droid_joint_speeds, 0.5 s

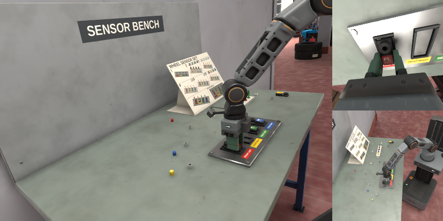R joints 28 54 87 0 40 36, 513 -243 37, -1 0 -100, -90 -43 0, 29. Torso joints 545. Base. Camera 962 292 435, -34 -87 -34, -90 41 -13

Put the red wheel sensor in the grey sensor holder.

[0.00, 0.02, -0.01, 0.00, -0.01, 0.00, 1.00, 0.000, 0.000, 0.000, 0.000]
